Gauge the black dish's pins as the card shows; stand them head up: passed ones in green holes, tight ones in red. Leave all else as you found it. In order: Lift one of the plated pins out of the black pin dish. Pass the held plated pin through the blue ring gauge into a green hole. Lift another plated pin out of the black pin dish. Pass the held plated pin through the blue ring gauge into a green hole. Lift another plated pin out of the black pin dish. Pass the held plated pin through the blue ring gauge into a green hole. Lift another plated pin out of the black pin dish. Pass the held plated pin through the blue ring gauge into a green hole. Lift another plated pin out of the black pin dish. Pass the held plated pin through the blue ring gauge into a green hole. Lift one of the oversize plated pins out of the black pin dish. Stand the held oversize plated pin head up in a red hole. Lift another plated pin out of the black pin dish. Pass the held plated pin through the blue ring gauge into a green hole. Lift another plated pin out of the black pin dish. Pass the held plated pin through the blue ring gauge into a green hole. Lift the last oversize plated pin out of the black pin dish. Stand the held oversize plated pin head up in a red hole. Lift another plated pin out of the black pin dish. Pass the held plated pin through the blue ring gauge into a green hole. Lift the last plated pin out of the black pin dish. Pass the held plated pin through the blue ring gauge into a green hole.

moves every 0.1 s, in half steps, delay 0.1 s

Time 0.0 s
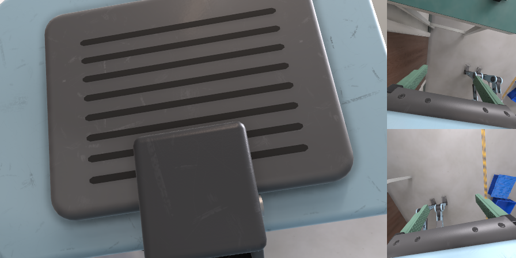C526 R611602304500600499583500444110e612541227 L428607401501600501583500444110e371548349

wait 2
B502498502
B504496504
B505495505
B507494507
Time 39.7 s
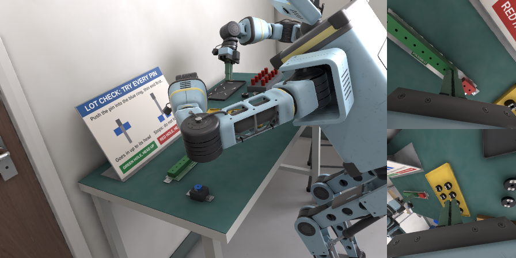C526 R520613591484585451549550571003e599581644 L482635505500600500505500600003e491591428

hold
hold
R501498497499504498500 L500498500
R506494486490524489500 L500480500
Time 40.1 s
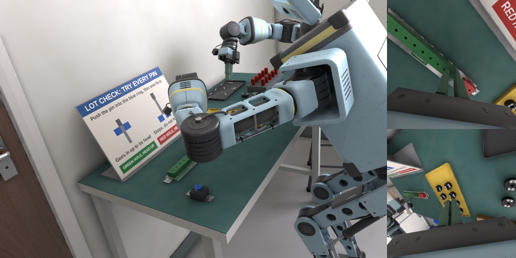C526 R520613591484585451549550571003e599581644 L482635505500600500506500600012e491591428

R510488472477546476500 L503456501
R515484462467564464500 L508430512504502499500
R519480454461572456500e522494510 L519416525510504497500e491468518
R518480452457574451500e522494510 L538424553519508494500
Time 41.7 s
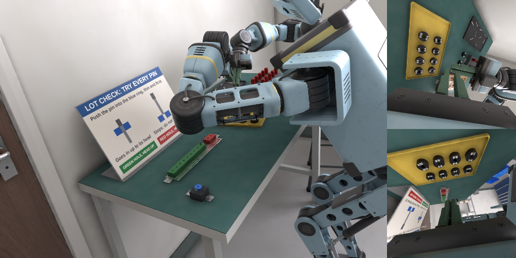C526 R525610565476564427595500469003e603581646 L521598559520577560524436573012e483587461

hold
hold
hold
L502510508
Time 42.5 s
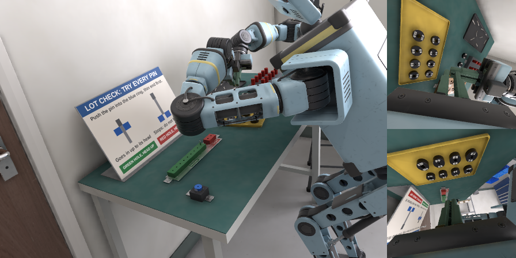C526 R525610565476564427595500469003e603581646 L522604563519577561524436573012e483590464

hold
L500500500500500500488
hold
hold
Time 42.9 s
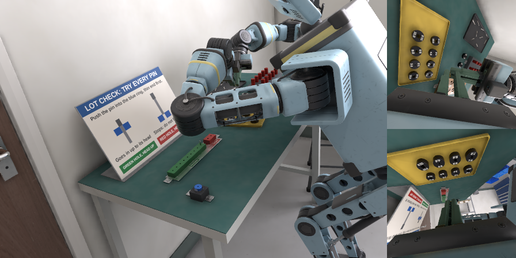C526 R525610565476564427595500469003e603581646 L522604564519577561524436573008e483590464

hold
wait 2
R500500500500500500510
hold
hold
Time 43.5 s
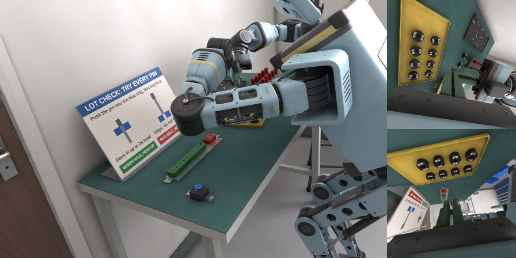C526 R525610565476564427595500469013e603581646 L522604564519577561524436573003e483590464

hold
R499494515504500499500 L496490487
R500484540507502496500 L488472464498500501500
R491488568514506491500 L478472433494500500500e502476441
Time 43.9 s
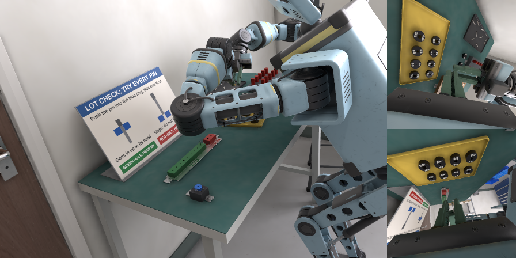C526 R525609568476566428595500469013e603581646 L522603562519577561524437573003e483590463

R474508588524508484500 L470490407488500502500
R459524601533512479500 L462506390482498504500
R455530601537514478500 L462512388480498504500
R454530605539514477500e455464472 L461516386480498504500
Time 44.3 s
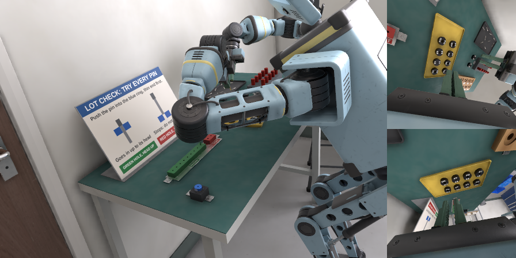C526 R519611587481580443592495461013e602576645 L515601541517583553524444579003e485586447

R454530605539516479500e454462469 L461516386480498504500
R454530605540516481500 L463516386480498504500
R455530607540516481500 L463516386480498504500
R454528605539516483500 L462514388480500504500
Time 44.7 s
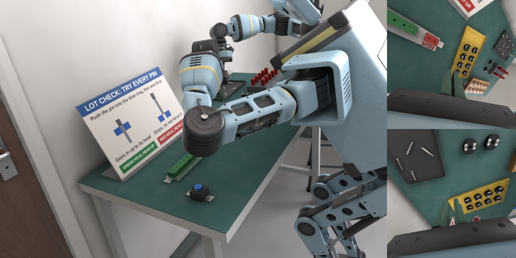C526 R510618610490595470586493450013e592569639 L506604517513590542525456586003e492586426

R454532605539516485500 L461514386480498504500
R460546591536514488500 L461514386480498504500
R472570562527510491500e459520465 L462514388480498504500
R484578535515506495500 L462514388480498504500
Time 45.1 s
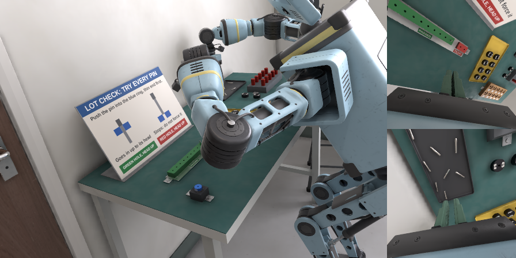C526 R501626630499600495580498440013e580569629 L498607492509595529525470592003e504584408

R492568515 L461514386481498506500
R497544503503500501500 L462514388481498506500
L459512387481498506500
R500504500 L462512388483498506500e558490464
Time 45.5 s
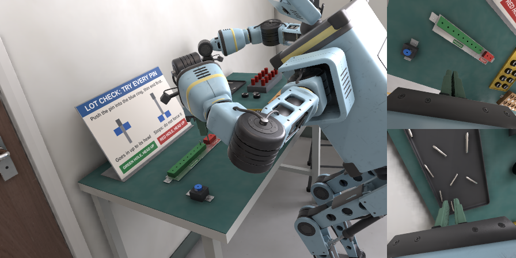C526 R500639633500600500579500438013e576575627 L489610468505599516525483595003e519580395

L462512388483496506500e553496470
L464524396483496506500
L470546413485498505500
L480556444489500504500
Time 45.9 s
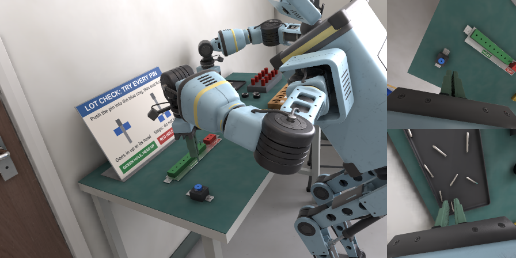C526 R500639633500600500579500438013e576575627 L481615445501600504523496597003e531578388

L489554474
L497538497
L501518502
hold
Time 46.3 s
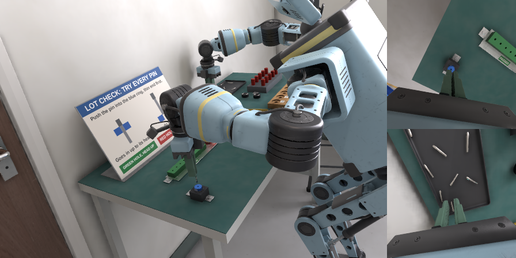C526 R500639633500600500579500438013e576575627 L479625440500600500523500597003e535576387

hold
hold
R493506492500502500500 L498510501
R487510485 L498520501
R489512487 L500524500
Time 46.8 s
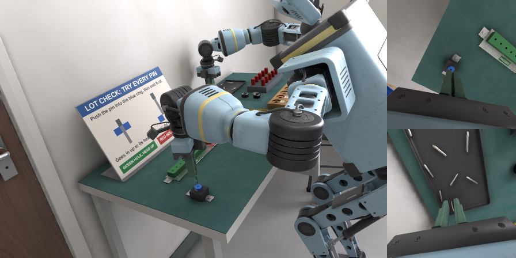C526 R499639633500600500578500438013e576576627 L479625440500600500523500597003e535576387

R497510497 L500520500
R500512500
R498514501 L500514500
R497516499
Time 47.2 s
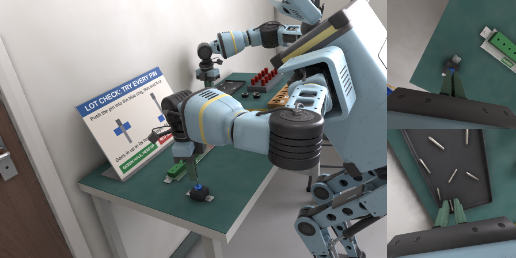C526 R498641631500600500578500438013e574577625 L479628440500600500523500597003e536576387

R499514498
R500508500
hold
hold
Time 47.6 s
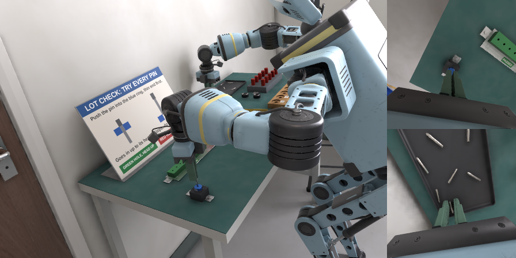C526 R498644631500600500578500438013e574579625 L479628440500600500523500597003e536576387

R498502501 L500504500
R498500501500500500487 L500496500
L502494499
L504494501
